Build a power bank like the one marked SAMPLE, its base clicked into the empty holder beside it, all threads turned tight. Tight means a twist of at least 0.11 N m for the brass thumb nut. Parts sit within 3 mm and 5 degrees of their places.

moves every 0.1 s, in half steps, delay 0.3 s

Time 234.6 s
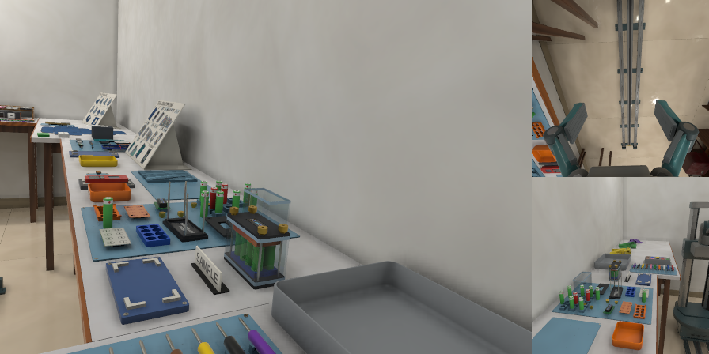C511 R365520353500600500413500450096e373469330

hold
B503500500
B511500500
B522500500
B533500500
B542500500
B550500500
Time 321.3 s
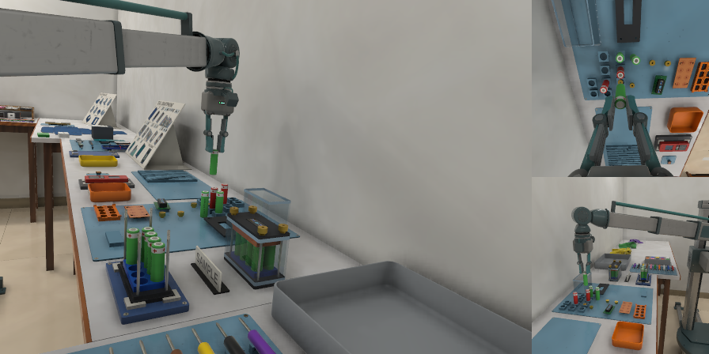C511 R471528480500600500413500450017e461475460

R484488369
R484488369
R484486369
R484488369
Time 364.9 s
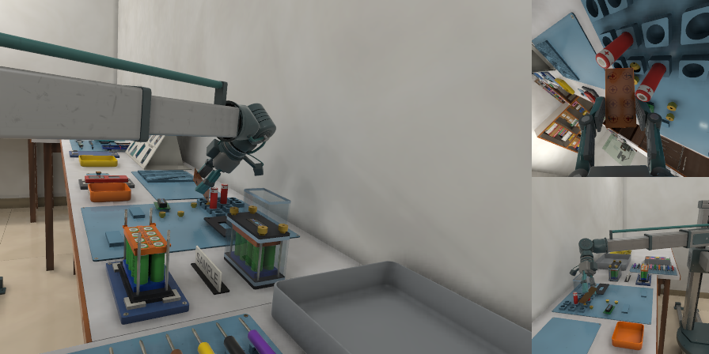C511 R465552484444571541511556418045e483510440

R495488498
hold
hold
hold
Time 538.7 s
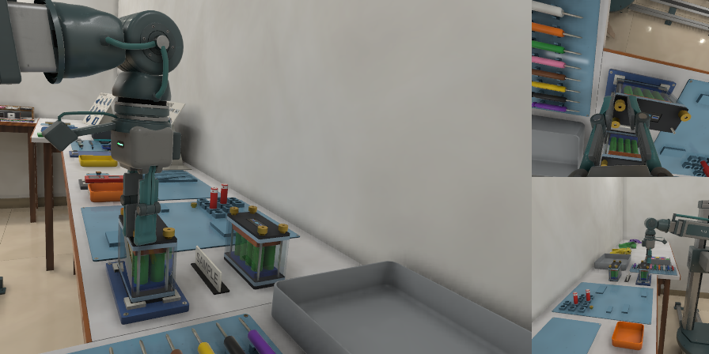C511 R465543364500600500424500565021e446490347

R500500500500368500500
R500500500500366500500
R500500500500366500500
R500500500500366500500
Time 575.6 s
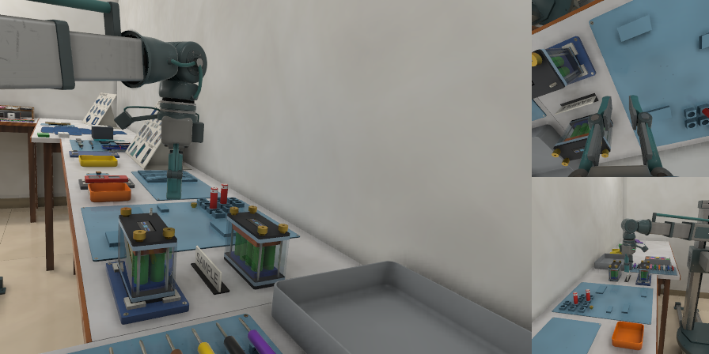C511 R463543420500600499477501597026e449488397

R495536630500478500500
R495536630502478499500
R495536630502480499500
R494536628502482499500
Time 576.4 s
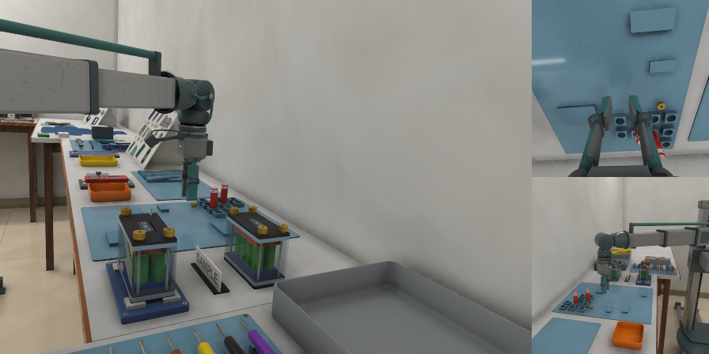C511 R461556466500600500453500588026e450499441

R498514550
hold
hold
hold
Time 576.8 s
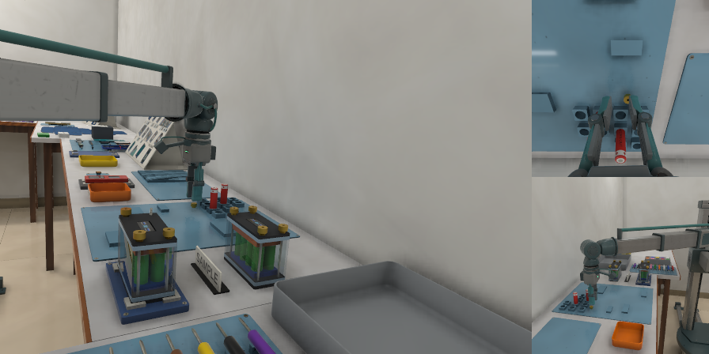C511 R460561484500600500446500584026e451503460

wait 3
R499508503
R496518506
R496524506
R497524504
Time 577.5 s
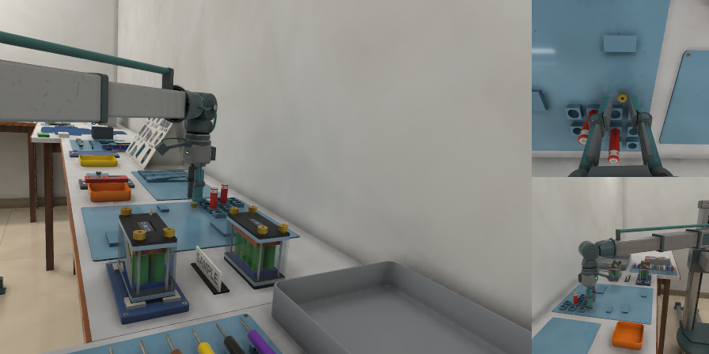C511 R460561485501600500446500584026e450504462

R501520502
R500516500
R500510500
R500506500
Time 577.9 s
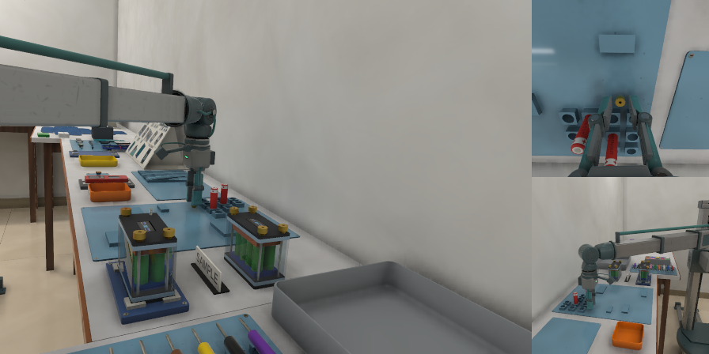C511 R460565486501600500446500584026e450507463

hold
hold
hold
R500500500498500501474
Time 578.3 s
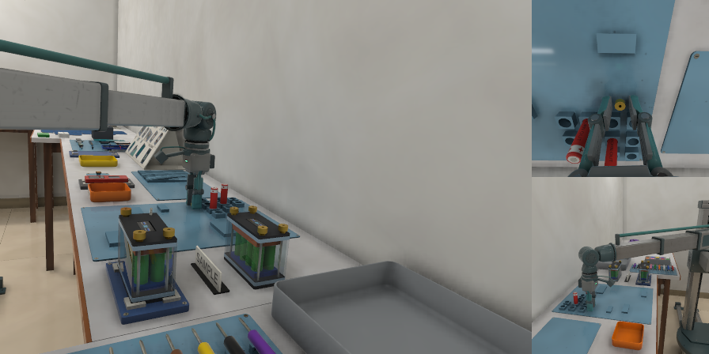C511 R460567486501600500446500584026e450509463

hold
hold
hold
hold
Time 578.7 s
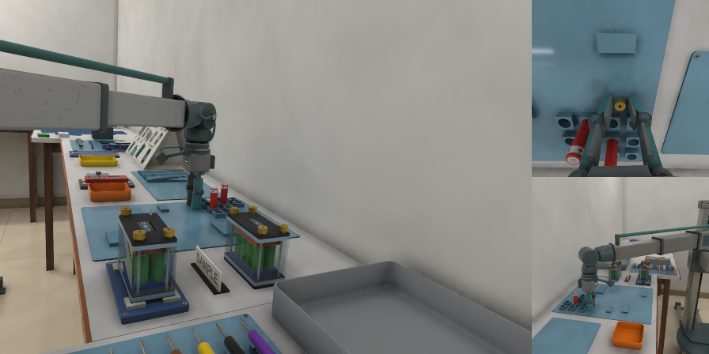C511 R460567486500600500446500584023e450509463

hold
R501496497
R500478482500492500500
R499460462500484500500
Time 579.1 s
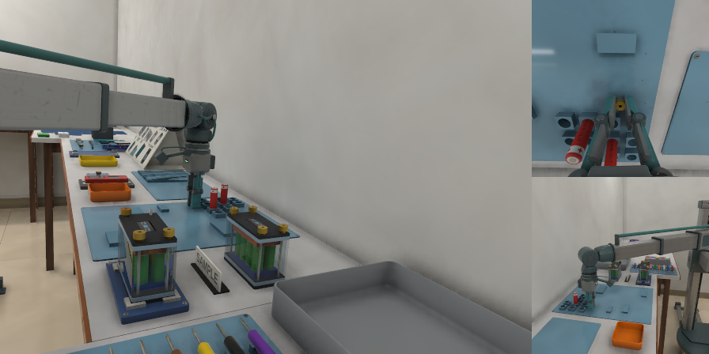C511 R460567486500600499446501584014e450509464

R498452438503472501500
R500456424500464500500
R499466418500460500500
R501472421500458500500
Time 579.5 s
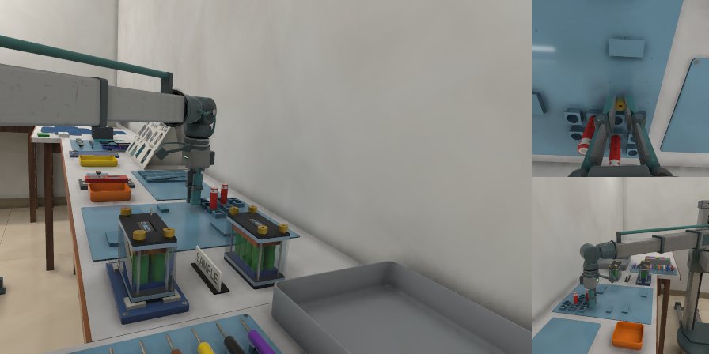C511 R460563482500600500441500581013e450507461

R501476426500456500500
R501478430500456500500
R498480434500456500500
R499482436498456501500
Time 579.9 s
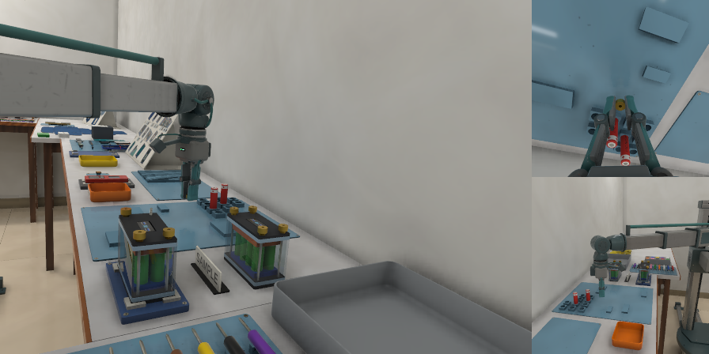C511 R460557468500600500423500564013e449501447

R500482437498456501500
R500482437500458500500
R499482440500458500500
R499482440499456498500
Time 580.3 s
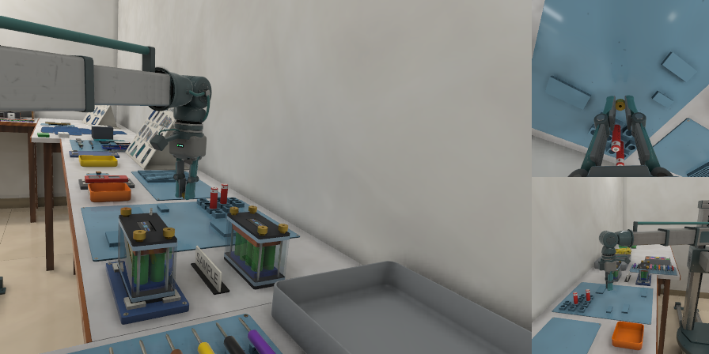C511 R460553457500600500409500541013e449497435

R500482442499456498500
R501482439500456500500
R501482439500458500500
R499484440498458501500
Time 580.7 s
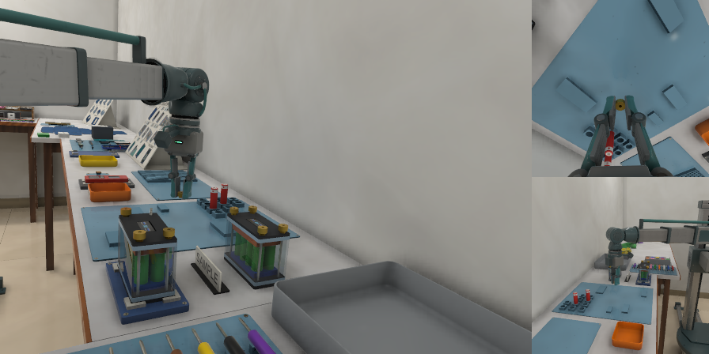C511 R460550446500600500401500515013e448495425

R498484443498456501500
R500482442500456500500
R501482439500456500500
R501482439500456500500
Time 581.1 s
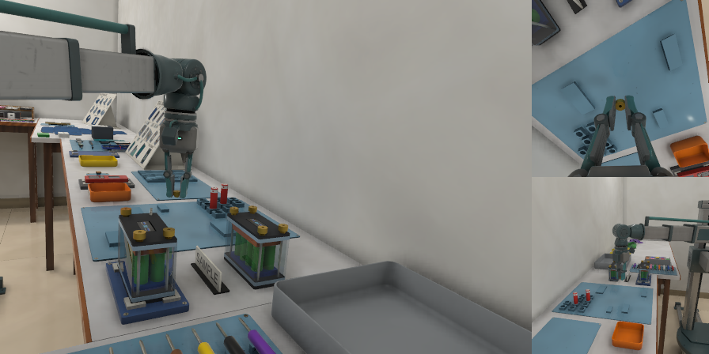C511 R460547435500600500401500489013e448492414

R498482438500456500500
R500482437500456500500
R499480436500458500500
R500480433499458498500
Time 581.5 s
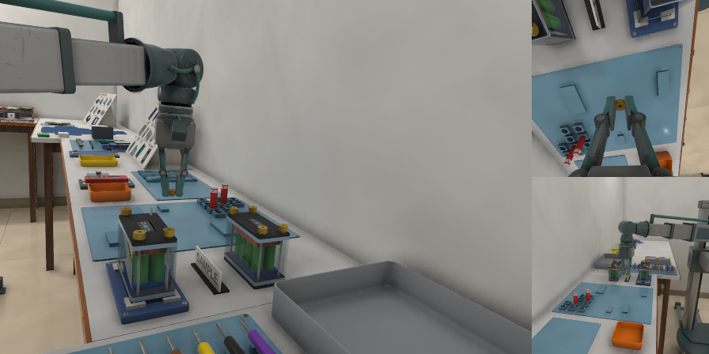C511 R460544425500600500407500462013e447490404

R498478429499456498500
R501480426500456500500
R500482420498456501500
R500486420498458501500
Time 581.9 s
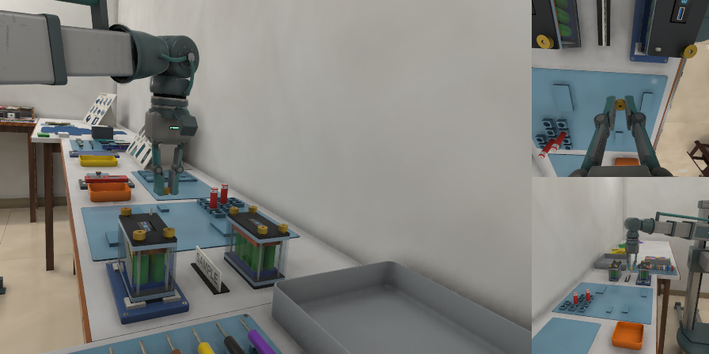C511 R460540413500600500420500439013e446487393

R499498427500466500500
R498512443500474500500
R500514464
hold
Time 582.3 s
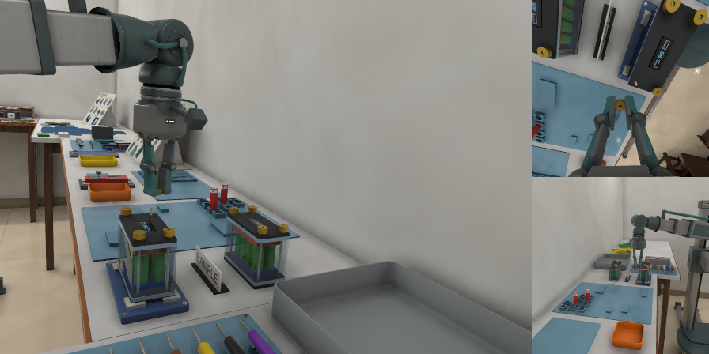C511 R460537399500600500439500421013e445484381

hold
hold
R498502501500498500500
R498504501
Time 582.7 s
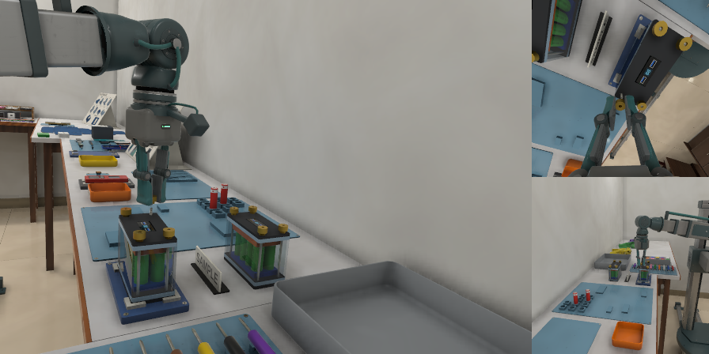C511 R460539393500600500446500416013e445486373

R499506498
R502506495
R502508495
R501510497
R500510500
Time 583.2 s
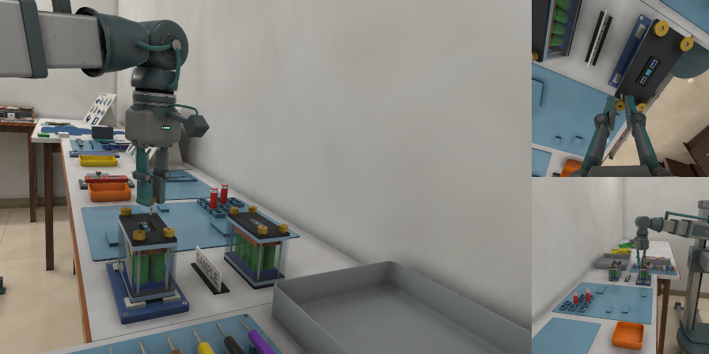C511 R459540393500600500447500415013e445486373

R500510500
hold
hold
hold
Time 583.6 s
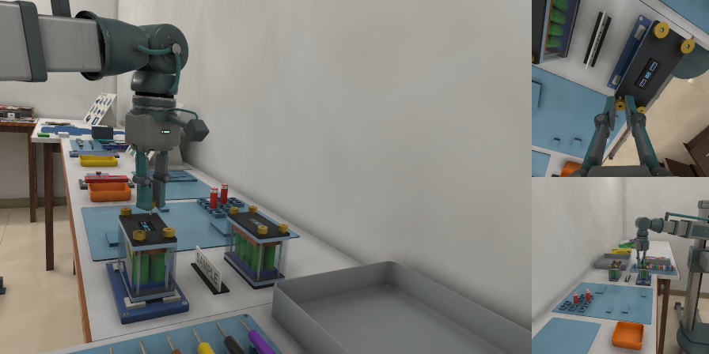C511 R460541392500600500447500415013e445487373

R500502500
R500506500
R500508500
R500508500
hold
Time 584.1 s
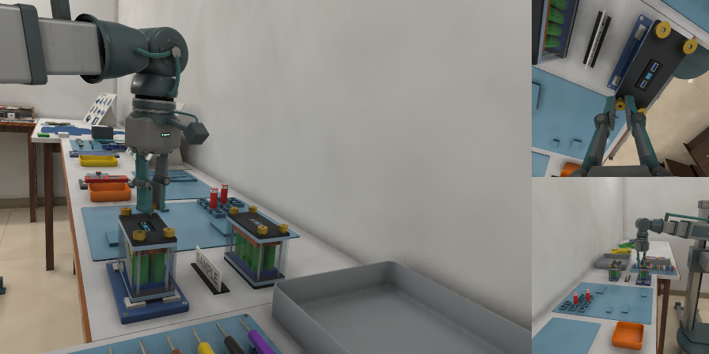C511 R460542392500600500447500415013e445488373

hold
R498506501500546500506
R498506501500592500500
R498504501500624500500
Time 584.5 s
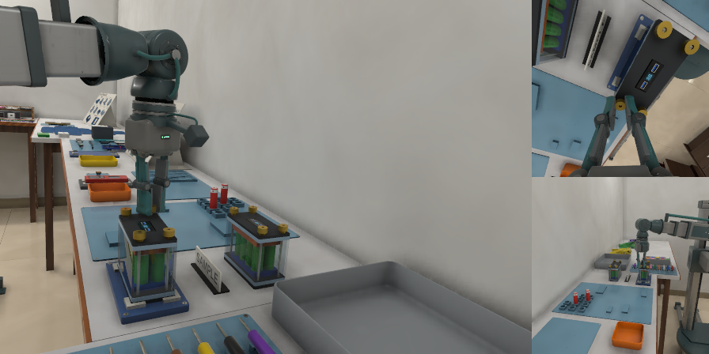C511 R460543392500600500447500415013e445489372

R500504500500632500500
R500504500500636500500
R498504501501636502500
R498504501501636502500
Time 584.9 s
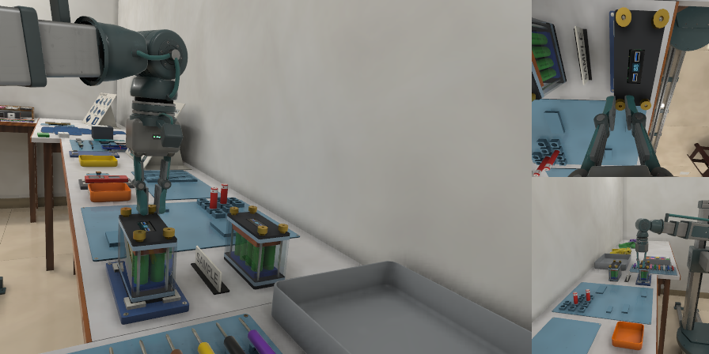C511 R460543392500600500412500453014e445489372

R498504501501636502500
R498504501500636500500
R498504501500636500500
R498504501500636500500
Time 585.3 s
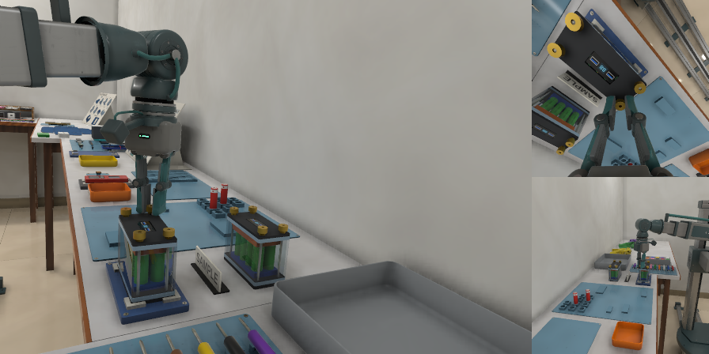C511 R460543392500600500405500532014e445489372

R498504501501636502500
R498504501501636502500
R498504501501636502500
R498504501500636500500
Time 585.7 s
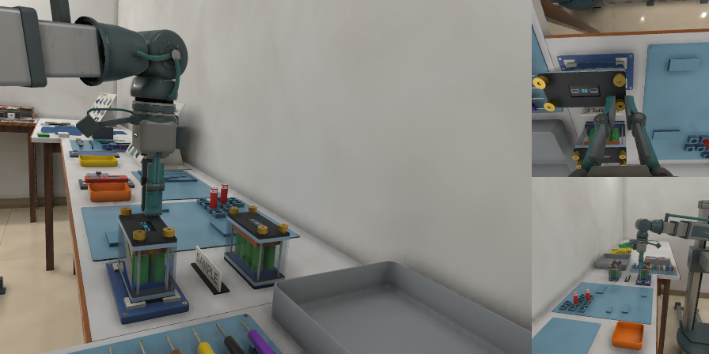C511 R460543392501600500459500591014e445489373

R498504501500636500500
R496504502500636500500
R498504501501636502500
R498504501501636502500
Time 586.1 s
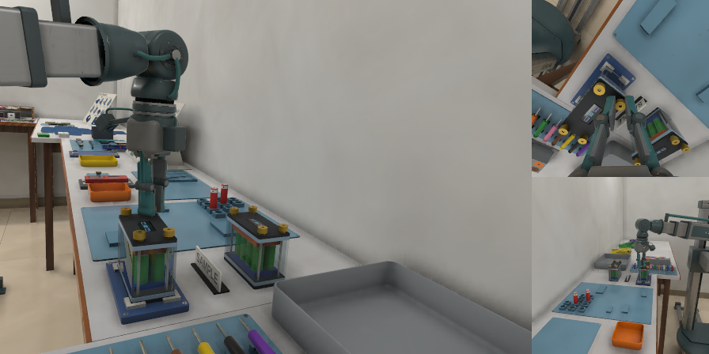C511 R460543392500600500539500592014e445489372

R498504501500636500500
R498504501500636500500
R499504503500628500500
R499504503500590500500
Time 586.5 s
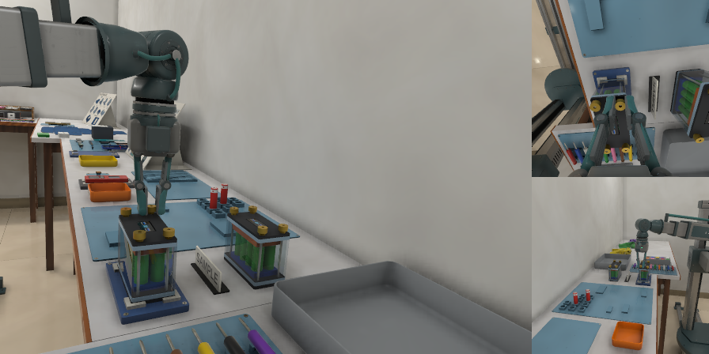C511 R460543392500600500594500535014e445489372

R499504503500548500500
hold
hold
hold
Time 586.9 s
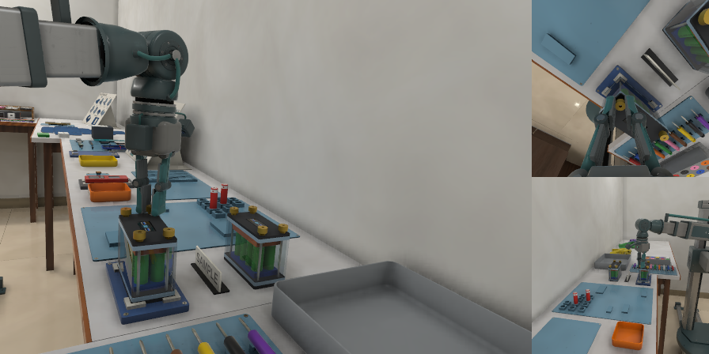C511 R460543392500600500595500469014e445489373

R499504503500500500510
R499504503500500500508
hold
hold
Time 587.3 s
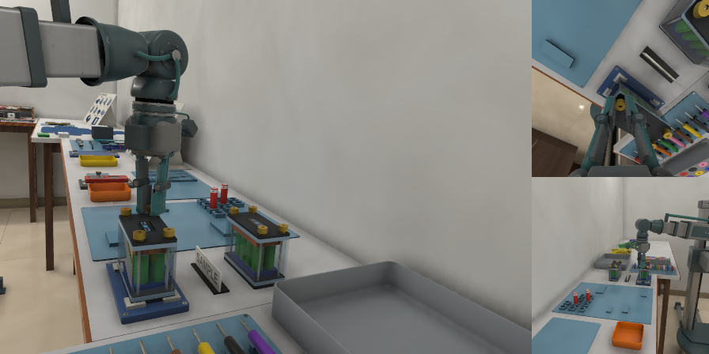C511 R460543392500600500594500465014e445489373

R499498498500492500500
R500500500500454500500
R500500500500412500500
R500500500500382500500
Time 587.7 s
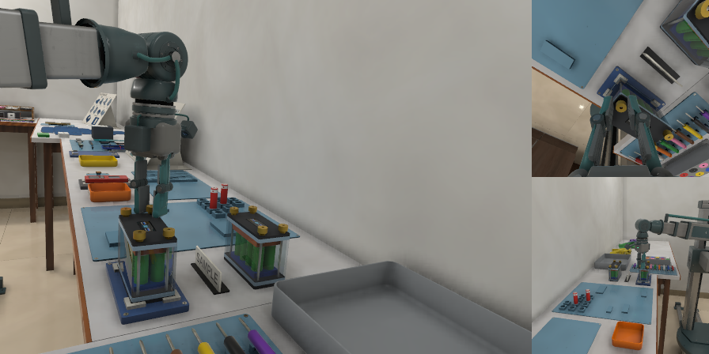C511 R460544392500600500594500465022e445490373

R500500500500370500500
R500500500500368500500
R500500500500366500500
R500500500500366500500
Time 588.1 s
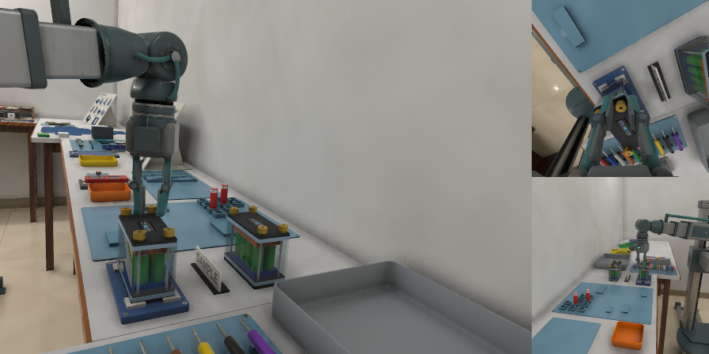C511 R460543392500600500599500517022e445489373

R500500500500366500500
R500500500500366500500
R500500500500366500500
R500500500498368501500
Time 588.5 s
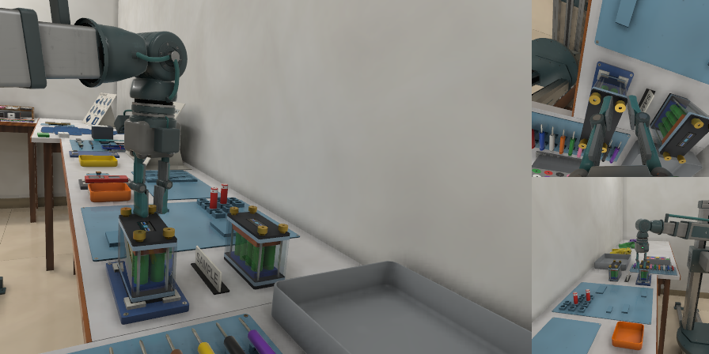C511 R460543392500600500555500583022e444489373

R500500500498368501500
R500500500500366500500
R500500500500366500500
R500500500500366500500
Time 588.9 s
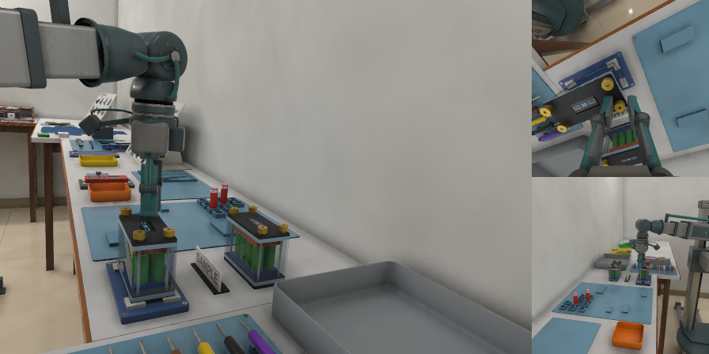C511 R460543392500600500478500598022e444489372

R500500500500366500500
R500500500500366500500
R500500500500368500500
R500500500500368500500
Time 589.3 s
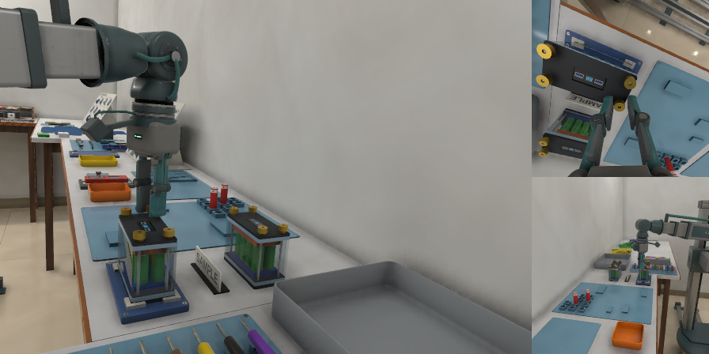C511 R460543392500600500414500551022e445489372

R500500500500366500500
R500500500500366500500
R500500500500366500500
R500500500500366500500
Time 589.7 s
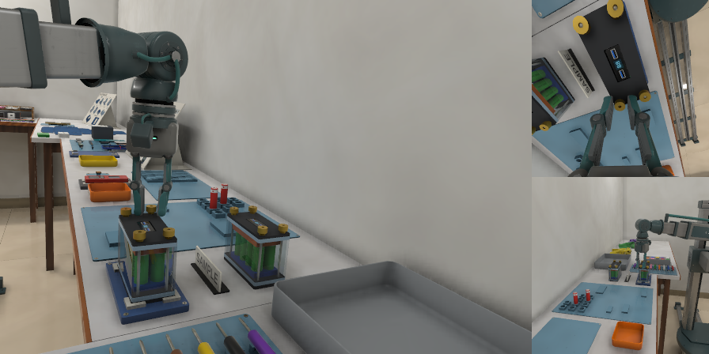C511 R460543392500600500404500473022e445489372

R500500500500366500500
R500500500500366500500
R500500500500368500500
R500500500500368500500
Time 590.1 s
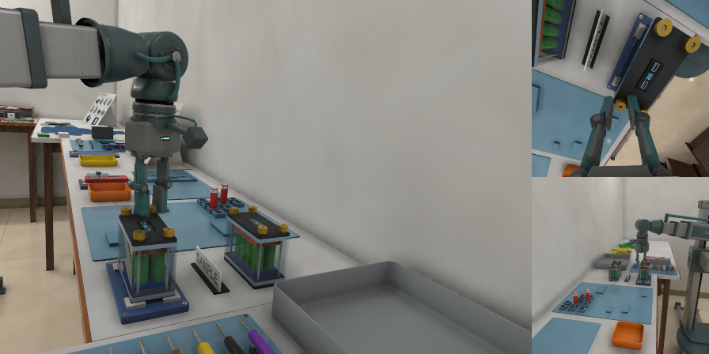C511 R460543392500600500454500411022e445489373

R500500500500374500500
R500500500500412500500
R500500500500454500500
hold
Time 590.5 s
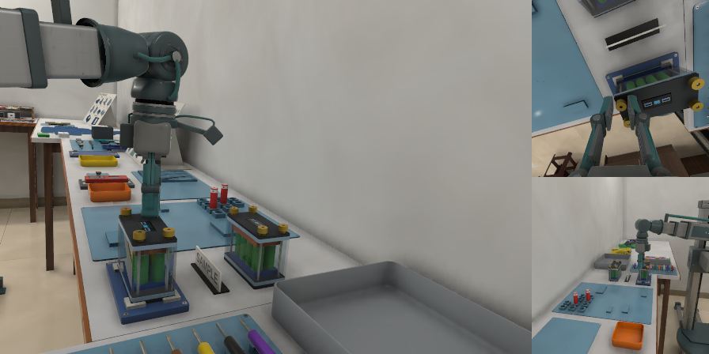C511 R460543392500600500533500405022e445489373

hold
hold
R500500500500500500489
hold
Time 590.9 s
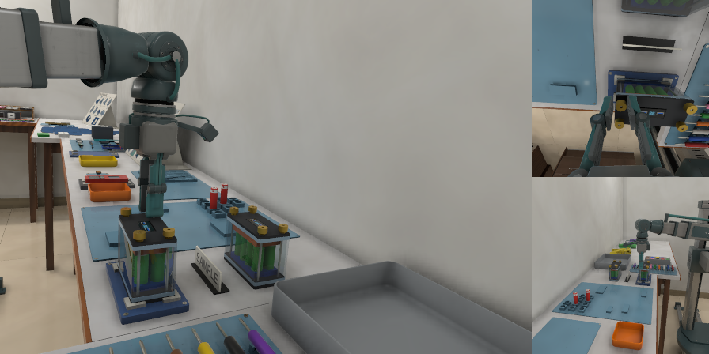C511 R460543392500600500559500419022e445489373

hold
hold
hold
hold
R498500501502508499495
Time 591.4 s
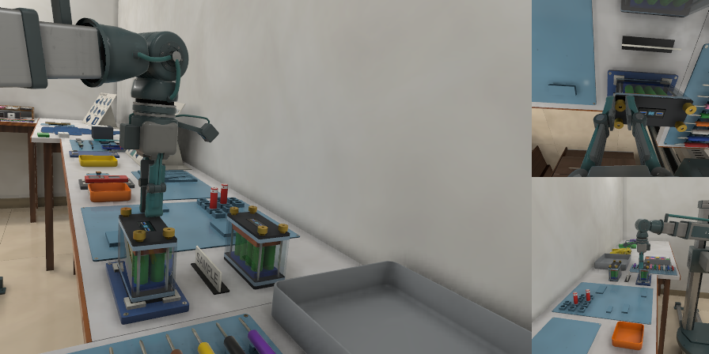C511 R460543392500600500559500419015e445489373

R498500501502546499500
R498500501500588500500
R498500501500620500500
R498500501500630500500
R498500501500634500500
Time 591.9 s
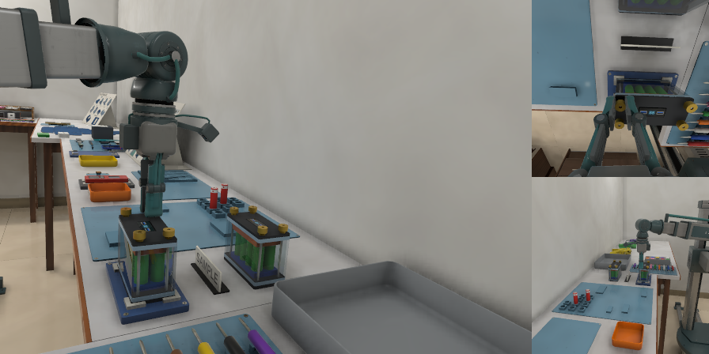C511 R460543392500600500552500415014e444489372

R498500501500634500500
R498500501501634502500
R498500501500634500500
R500500500500634500500
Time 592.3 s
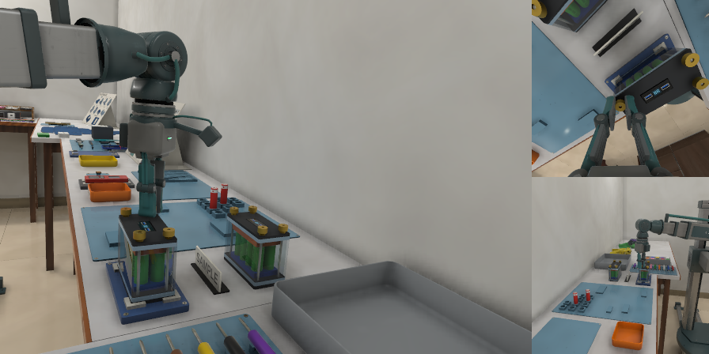C511 R460543392500600500480500402014e444489372

R498500501500634500500
R498500501500634500500
R498500501500632500500
R498500501500632500500
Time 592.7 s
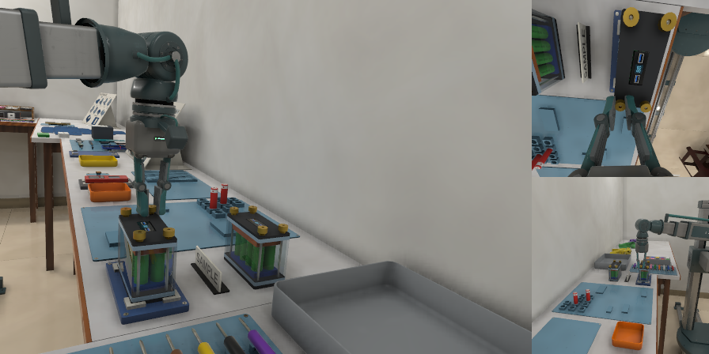C511 R460543392500600500415500447014e445489373

R498500501500634500500
R498500501500634500500
R498500501502634499500
R498500501502634499500
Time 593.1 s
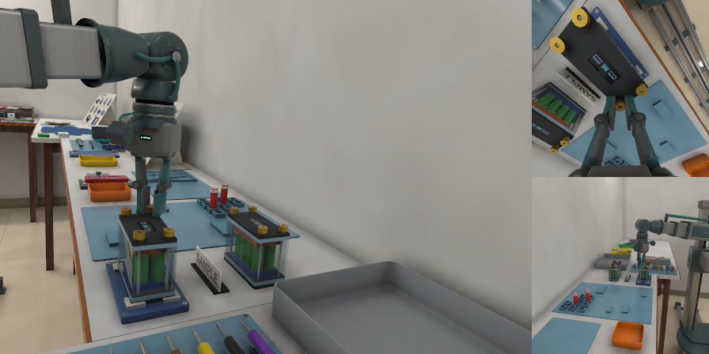C511 R460543392500600500403500525014e445489373

R498500501502634499500
R498500501501634502500
R498500501501632502500
R498500501501632502500
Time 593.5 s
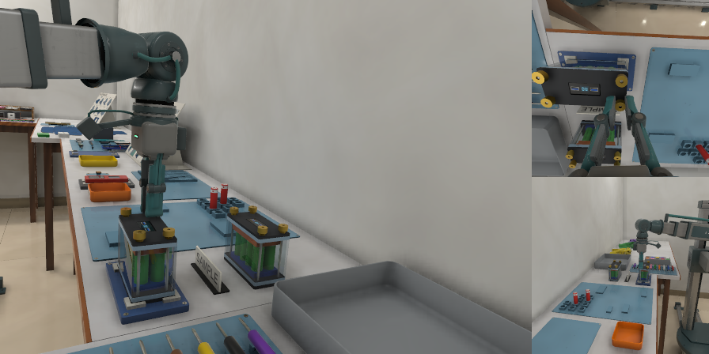C511 R460544392500600500452500588014e445490373

R496500502500634500500
R496500502500634500500
R496500502500634500500
R498500501500634500500
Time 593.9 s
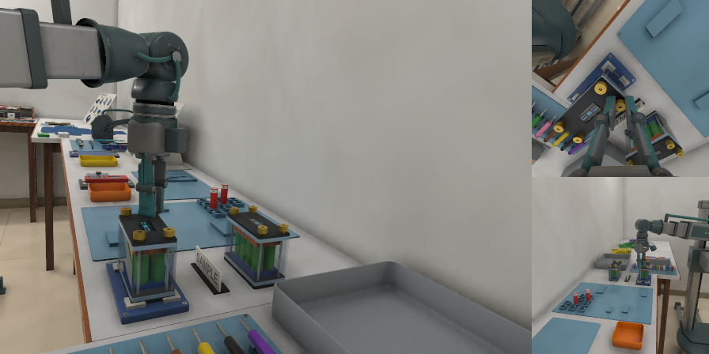C511 R460544392500600500530500595014e445490372

R498500501502634499500
R498500501502632499500
R499500503502626499500
R499500503500588500500
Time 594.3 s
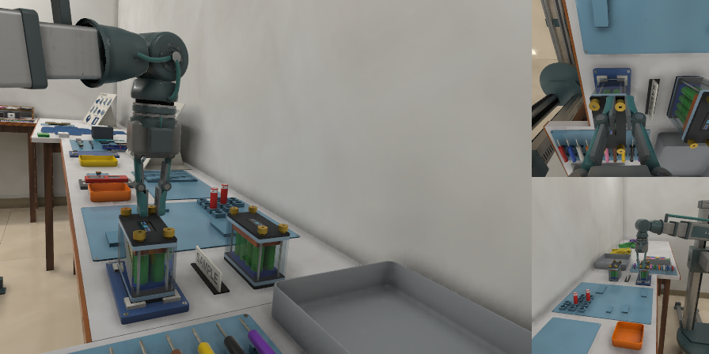C511 R460544392500600499590500543014e445490373

R499500503500546500500
hold
hold
hold
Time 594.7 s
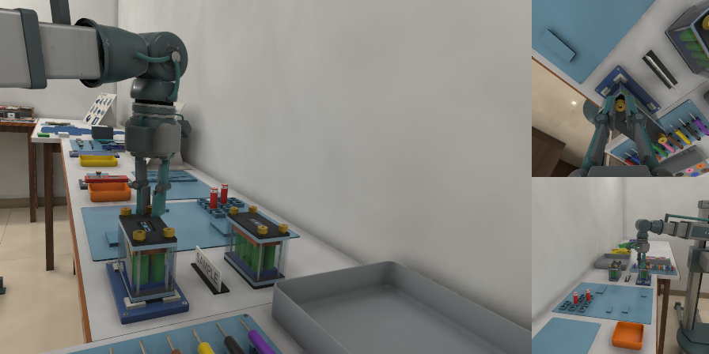C511 R460544392500600500596500471014e445490372

R499498503500498500510
R499498503500498500508
hold
hold
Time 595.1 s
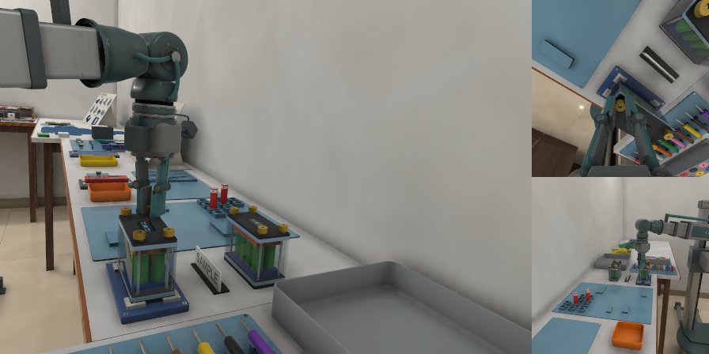C511 R460544392500600500594500465014e445490373

R500500500500492500500
R500502500500454500500
R500502500500412500500
R500500500500382500500
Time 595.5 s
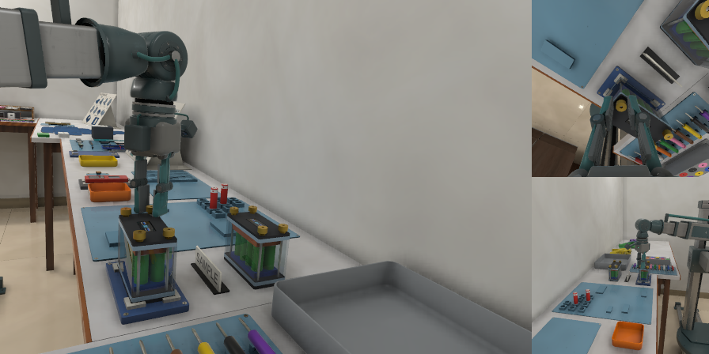C511 R460543392500600500594500466022e445489373

R500500500501370502500
R500500500501368502500
R499500498500366500500
R500500500500366500500
